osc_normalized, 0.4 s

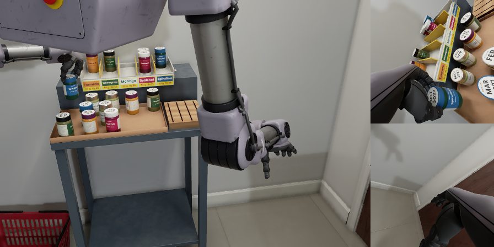R 513 -245 741, 18 -20 -96, 98 -6 20, 96, tips 15 -12 123, 26 105 124, 5 106 125, -16 106 122, -40 102 103. L 383 530 957, -5 42 -91, -99 -13 0, 42, tips 15 -17 124, 23 -75 126, 5 -75 125, -11 -40 59, -27 -38 54. Base. Camera -425 -476 1365, 76 46 -45, 51 -86 -2

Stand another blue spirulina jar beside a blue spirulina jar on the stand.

[0.000, 0.000, 0.000, 0.000, 0.000, 0.000, -1.00, 0.000, 0.000, 0.000, 0.000, 0.000, 0.000, 0.000, 0.000, 0.000, 0.000, 0.000, 0.000, 0.000, 0.000, 0.000, 0.310, -0.213, 0.409, 0.002, -0.003, -0.146, 0.42, -0.005, 0.028, 0.006, 0.000, -0.013, 0.000, 0.000, -0.019, 0.002, -0.001, -0.011, -0.020, 0.000, -0.002, -0.007, 0.000, 0.000, 0.000]
